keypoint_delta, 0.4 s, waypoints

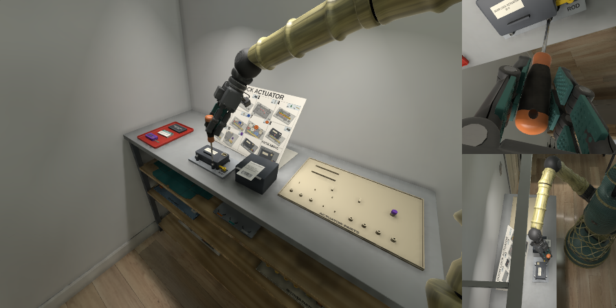R -61 292 614, -50 86 -10, 19 0 -98, 32. Base. Camera 490, 0 55 83, 100 0 0

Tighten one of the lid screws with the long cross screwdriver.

R471490491560525483548525544 B500500500
